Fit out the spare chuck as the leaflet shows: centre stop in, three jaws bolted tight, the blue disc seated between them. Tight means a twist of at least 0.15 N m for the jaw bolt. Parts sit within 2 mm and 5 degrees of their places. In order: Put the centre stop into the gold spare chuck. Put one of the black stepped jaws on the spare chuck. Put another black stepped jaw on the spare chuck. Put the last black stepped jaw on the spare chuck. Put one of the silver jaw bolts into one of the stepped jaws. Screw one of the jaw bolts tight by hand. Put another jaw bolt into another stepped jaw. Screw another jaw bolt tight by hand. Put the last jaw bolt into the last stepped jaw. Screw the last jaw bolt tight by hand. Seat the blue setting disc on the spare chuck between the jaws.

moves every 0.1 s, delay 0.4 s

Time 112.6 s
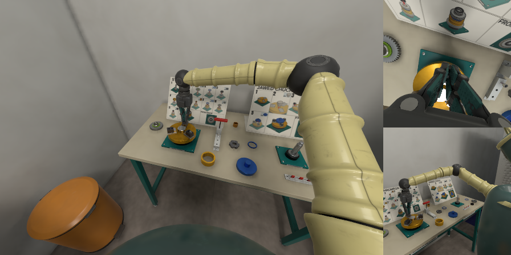C539 R487612412500600500596500472007e587531350

R500499500500551500500e493485496
R500499500501553499500
R500499500501553499500e491483495
R500499500500553500500
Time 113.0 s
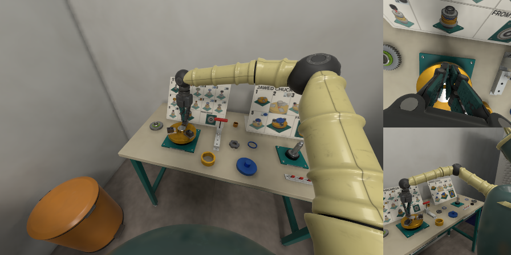C539 R487611412500600500587500451006e587530350

R500499500500553500500
R500499500500552500500e488481493
R500499500501552499500
R500499500501553499500e485480493
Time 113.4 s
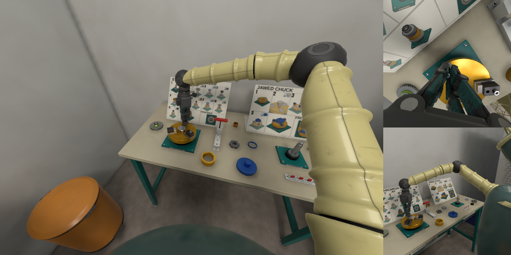C539 R487612412500600500525500403006e584523348

R500499500500553500500
R500499500500553500500e483480491
R500498500500553500500
R500498500500553499500e479479490
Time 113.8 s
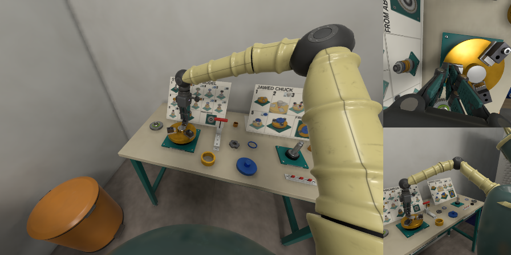C539 R487612412500600500449500414006e578515345

R500498500500553499500
R500498500501552500500e476480489
R500498500501552499500
R500498500500553499500e472481487
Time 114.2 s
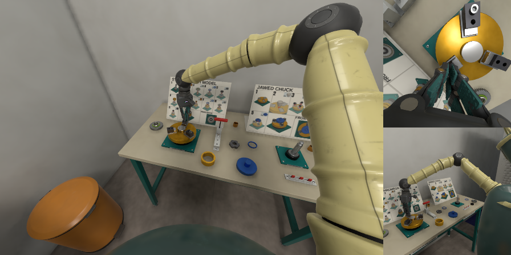C539 R487612412499600500403499477006e572507341

R500498500500553500500
R500498500501553500500e470482486
R500497500501553499500
R500497500500552499500e466486486
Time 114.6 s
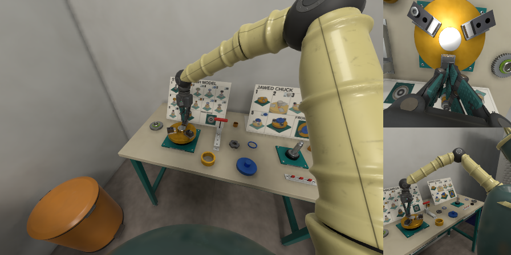C539 R487612412500600500415500553006e561498336

R499497500500552500500
R500497500501553500500e464489485
R499497500501553499500
R499497500500549499500e465493486
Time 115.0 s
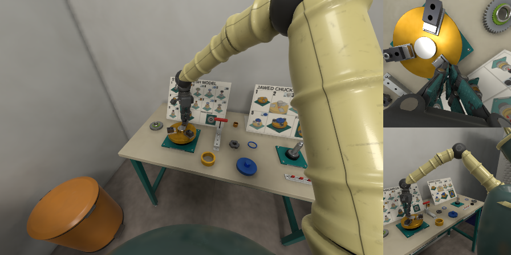C539 R487612412500600500480500598006e548491331

R499497500501530499500
R500496501501510500500
R500496501500501500500
hold
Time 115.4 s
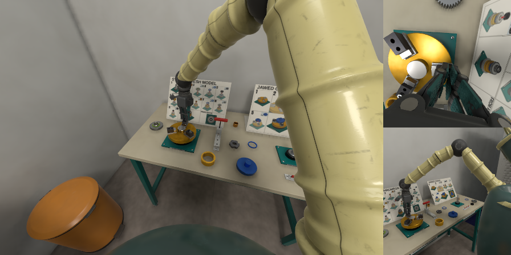C539 R487612412500600500555501583006e533486325

hold
R499496500501500500514
hold
R499498500500499500500
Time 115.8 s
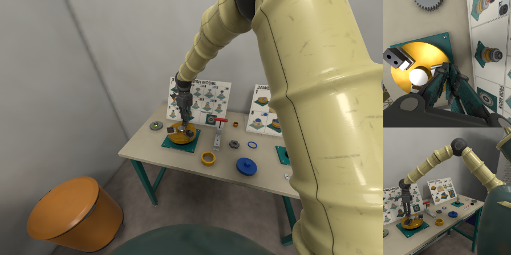C539 R487612412500600500570500572006e528486323

hold
R500501500500496500500
R500500499500477500500
R500500499500457500500e530505512
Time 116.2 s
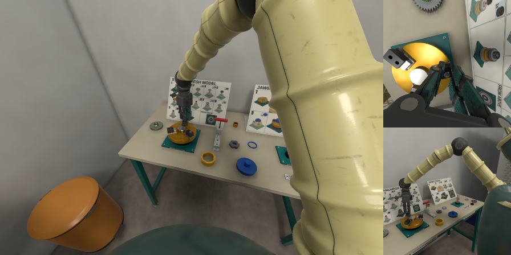C539 R487611413500600500570500572020e528485322

R501501501500449500500
R501501500500447499500e537510515
R500500499500447499500
R500500500499447500500
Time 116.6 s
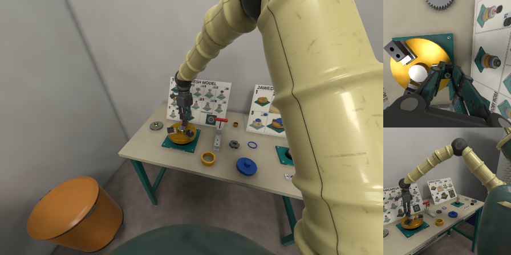C539 R487612413500600500551500586020e531486324

R500500500499447500500e534516515
R500501500500447500500
R500500500500447500500e531518513
R499500499499447500500
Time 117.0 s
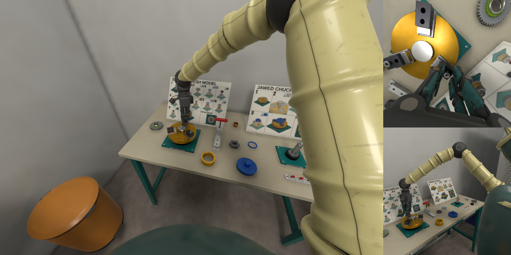C539 R487612412500600500474500596020e546490330

R500501500499447500500e527521513
R500501500500447500500
R500500500500447500500e523521511
R499500499500447500500
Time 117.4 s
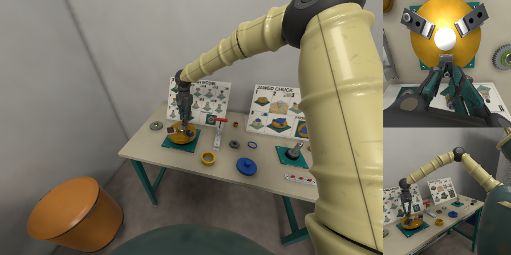C539 R487611413500600500412500548020e560497336

R500501500500447500500e520522510
R500500500500447500500
R500500500500447500500e516521509
R499500500500447500500
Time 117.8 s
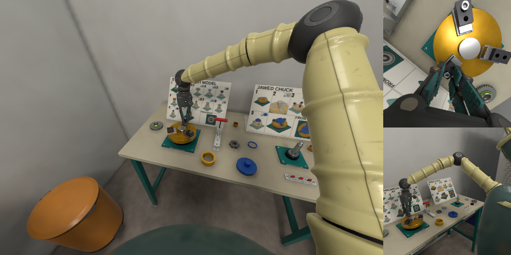C539 R487611413500600500405500470020e570505341

R499501499499446499500e513521508
R500500499500446499500
R500500500500447500500e512520507
R499500500500447500500
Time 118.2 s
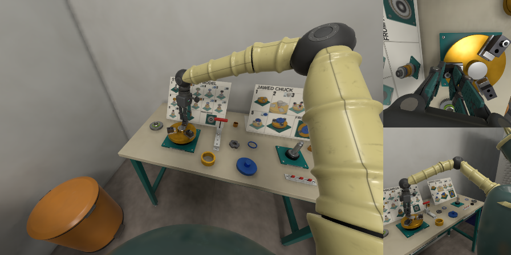C539 R487611413500600500456500410020e578514344

R500501500500447500500e509518506
R500500500499447500500
R500501499499447500500e507517505
R499500500500450500500
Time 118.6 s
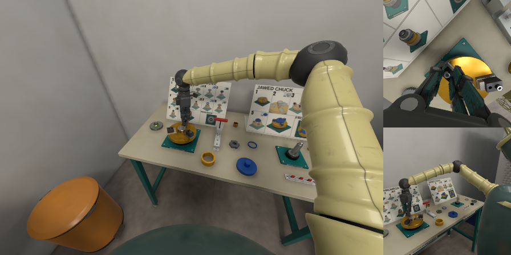C539 R487611413500600500534500406020e583523348

R500501500500469500500e504510503
R500499500
R499500499500499500500
R499500499
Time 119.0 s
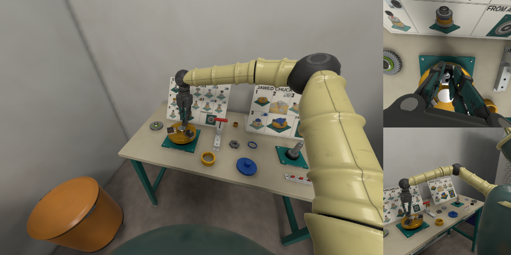C539 R487612412500600500591500459020e587530350

R500500500500500500479
hold
hold
hold
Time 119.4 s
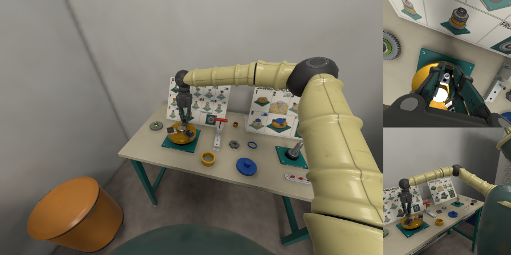C539 R487612412500600500597500476020e588533350

R500499500500504500500
R500499500500522500500e497495499
R500499500500542500500
R500499500501551500500e493485496
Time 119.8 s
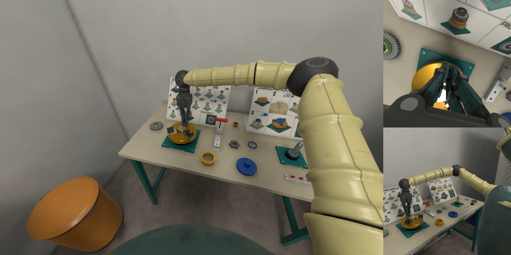C539 R487612412500600500597500476007e588533350

R500499500501553500500
R500499500500553500500e491483495
R500499500500553499500
R500499500500553499500e489482494
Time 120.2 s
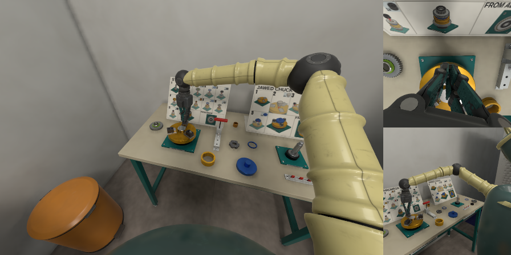C539 R487612412500600500579500438006e587530350

R500499500500553500500
R500499500500553500500e487481493
R500499500500553499500e486481493
R500499500500553499500
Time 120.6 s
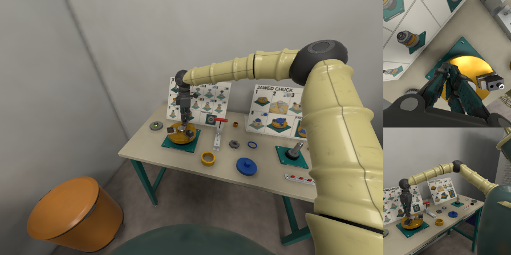C539 R487612412500600500511500401006e583522347

R500499500500553500500e483478491
R500499500501554499500e482480491
R500498500500553499500
R500498500500553500500
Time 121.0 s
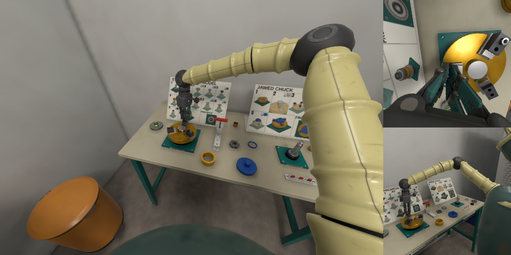C539 R487612412499600500436499423006e578515345

R500498500501553500500e477478489
R500498500501553499500
R500498500500553499500e473480488
R500498500500553500500
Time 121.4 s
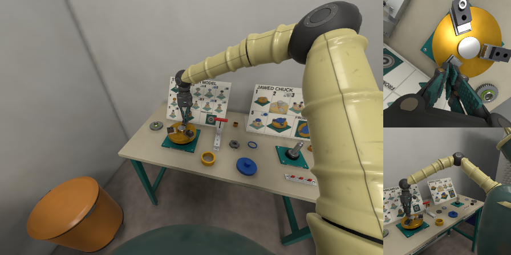C539 R487612412500600500400499493006e571506341

R500498500501553500500e470482486
R500498500500553499500
R500497500500553499500e466485485
R499497500501553499500
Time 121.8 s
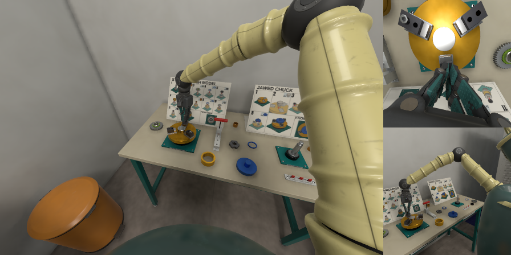C539 R487613412500600500426500567006e560498336

R499497500501553499500e463487485
R499497500501553499500
R500497500500549499500
R500497500500530499500
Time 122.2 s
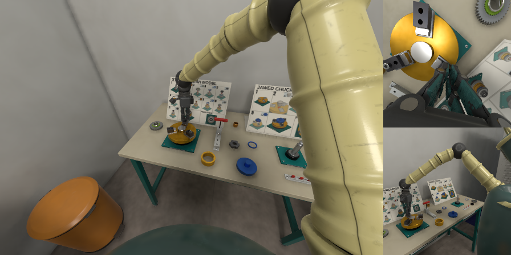C539 R487612412499600499497501600006e547490330

R500497500501511499500
hold
hold
R499497501500499500514
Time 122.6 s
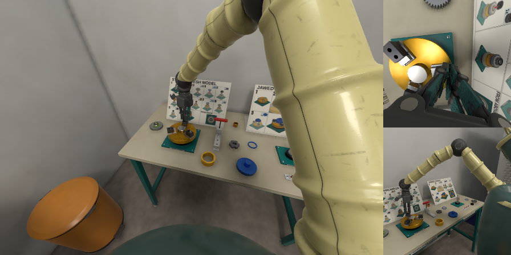C539 R487613412500600499565501576006e532486324

hold
hold
R500500499
R500500499500496500500e506500501
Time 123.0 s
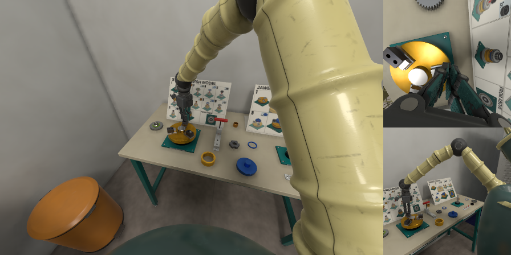C539 R487613412500600500568500573006e529486323

R500500499500478500500e519503507
R501501500500458500500
R501501500500448500500e536509514
R500500500500447500500
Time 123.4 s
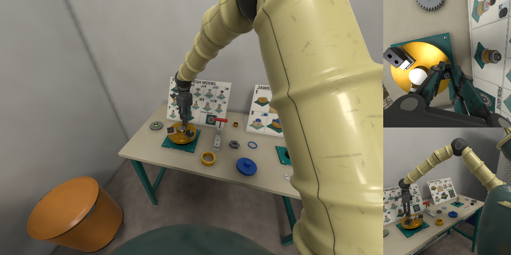C539 R487612413500600500567500574020e529486323

R500500500500447500500e535513515
R500501499500447500500
R500501500499447500500e533516515
R500500500499447500500
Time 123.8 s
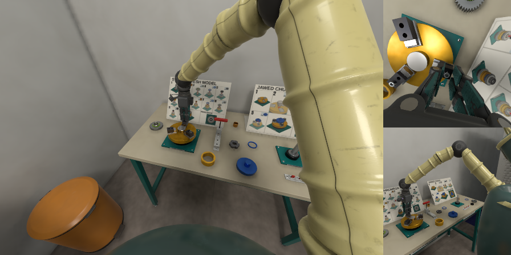C539 R487612412500600500511500599020e540488327

R500500500500447500500e530519513
R500500499500447500500
R500501500500447500500e526521512
R499501500500447500500
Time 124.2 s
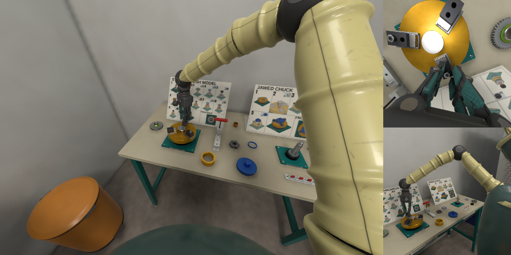C539 R487612413500600500436500577020e554494333

R499501500500447500500e522522512
R500500500500447499500
R500500500500447500500e518521510
R500501499500447500500e518522510
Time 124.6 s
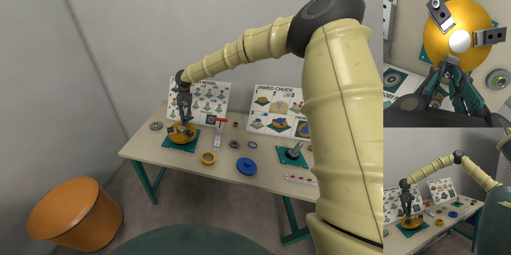C539 R487612413500600500400500507020e567502339

R500501499500447500500
R500500500500447500500e513520508
R499501500500446499500
R500501500500446499500e511520507
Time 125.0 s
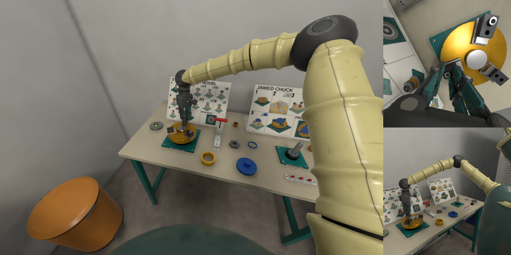C539 R487612413500600500425500433020e575511343

R499501499499447500500
R500501500499447500500e510519506
R500500500500447500500e509519506
R500500500500447500500
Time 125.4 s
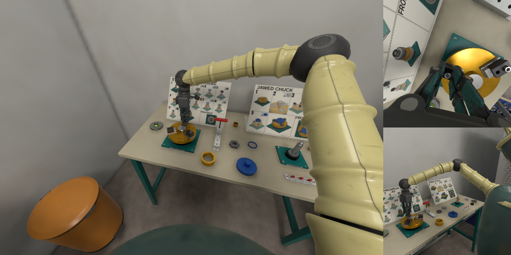C539 R487612413500600500497500400020e581519346

R500501499500447500500e506516505
R500501500500450500500
R500501500500469500500
R499501500500489500500
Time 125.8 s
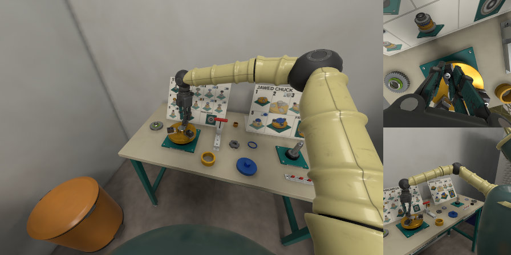C539 R487612412500600500570500428020e586528349

Re501504501
hold
hold
R500501500500500500479
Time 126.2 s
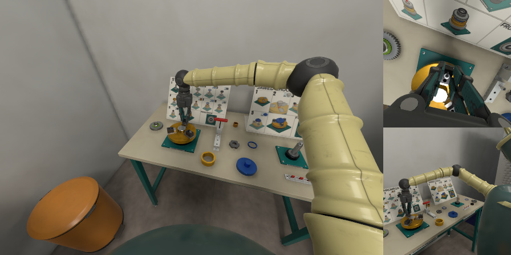C539 R487612413500600500598500478021e588533350

hold
hold
R500500500
R500500500500504500500
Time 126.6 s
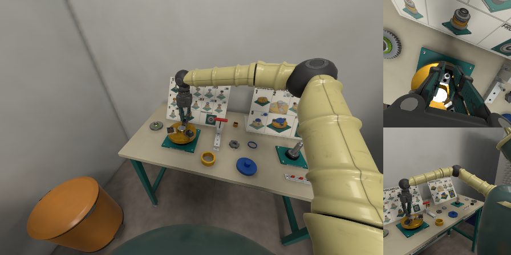C539 R487612413500600500598500479020e588534351

R500500500500523500500
R500500500500543500500e494487497
R500500500501552499500e494486496
R500500500500553499500
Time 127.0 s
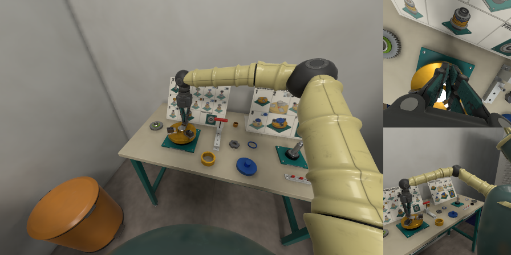C539 R487612412500600500598500478006e588534351

R500500500500553500500e491483495
R500500500500553500500
R500499500500553500500e490482495
R500499500500553499500e490483495
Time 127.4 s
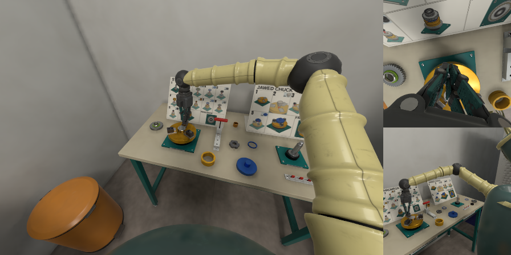C539 R487612412500600500566500425006e587529349

R500499500500553499500
R500499500500553499500e486480492
R500499500501553499500
R500499500501553500500e484480492
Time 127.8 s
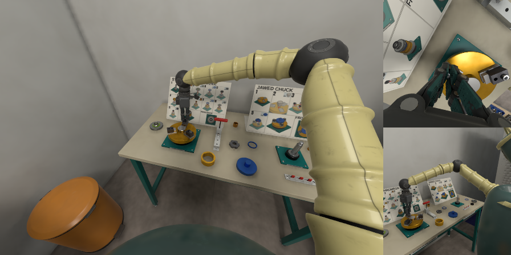C539 R487612412499600500492500400006e583522347

R500499500500554500500
R500499500500554500500e481480491
R500499500500553499500
R500499500500553499500e478480490
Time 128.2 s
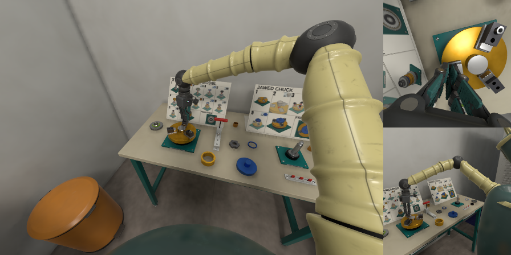C539 R487612412500600500423500436006e577513344

R500499500500553500500
R500499500501553500500e474480488
R500499500500553499500
R500499500500553499500e470482487
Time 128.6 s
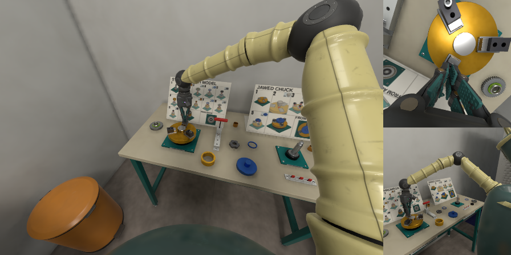C539 R487612412500600500401500512006e569504340

R500498500501553499500
R500498500501553500500e467484486
R500498500500553500500
R500498500500553500500e464487485
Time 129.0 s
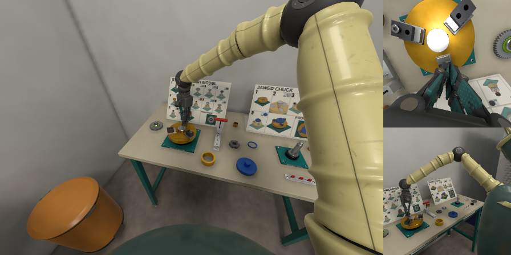C539 R487613412500600500448500585006e555495334

R499498500501553499500e463489485
R499498500500550499500
R499498501500531499500
R500498500501511499500
